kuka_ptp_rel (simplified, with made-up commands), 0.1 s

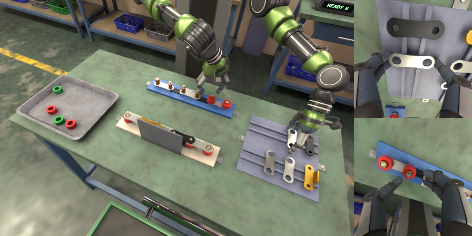R joints -43 -5 95 37 -72 113, 319 87 922, 0 1 -100, 24 -97 -1, 43, tips 0 -31 145, 12 30 147, -12 29 147. L joints 33 -2 83 34 -57 120, 444 400 863, -2 0 -100, 97 -24 -2, 87, tips 0 52 146, 12 -52 147, -12 -53 147. Torso joints 816. Base. Camera 884 43 1439, -62 -9 -78, -18 98 2

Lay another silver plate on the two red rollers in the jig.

R: PTP_REL {A1 3.23, A2 -1.33, A3 1.95, A4 -0.31, A5 -1.02, A6 -0.45}
R: GRIP(43.9)
L: GRIP(72.7)
